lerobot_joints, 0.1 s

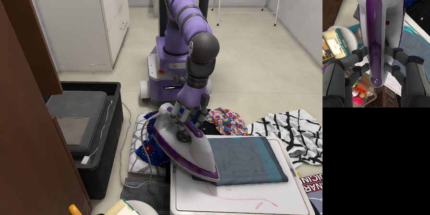R joints 12 56 24 45 -28 77 -115, 736 -74 479, 8 -13 -99, -51 85 -15, 23, tips 19 -20 146, 18 20 146, -18 20 146, -18 -20 146. Torso joints 16. Camera 1253 -196 1005, -76 6 -65, 9 100 -1
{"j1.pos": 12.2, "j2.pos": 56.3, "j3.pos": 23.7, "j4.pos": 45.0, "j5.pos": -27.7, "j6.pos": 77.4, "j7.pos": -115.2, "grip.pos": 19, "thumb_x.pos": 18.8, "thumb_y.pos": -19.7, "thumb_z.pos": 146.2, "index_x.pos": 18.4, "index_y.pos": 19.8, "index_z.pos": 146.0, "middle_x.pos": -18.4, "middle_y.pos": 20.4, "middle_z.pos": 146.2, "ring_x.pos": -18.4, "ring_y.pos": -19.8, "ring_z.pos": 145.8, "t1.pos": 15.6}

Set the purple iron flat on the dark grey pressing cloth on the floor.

{"j1.pos": 12.0, "j2.pos": 56.3, "j3.pos": 23.7, "j4.pos": 44.1, "j5.pos": -27.7, "j6.pos": 78.2, "j7.pos": -115.4, "grip.pos": 7, "thumb_x.pos": 18.6, "thumb_y.pos": 9.1, "thumb_z.pos": 131.6, "index_x.pos": 18.4, "index_y.pos": -19.1, "index_z.pos": 123.8, "middle_x.pos": -18.4, "middle_y.pos": -19.2, "middle_z.pos": 123.7, "ring_x.pos": -18.4, "ring_y.pos": 17.9, "ring_z.pos": 124.6, "t1.pos": 16.0}
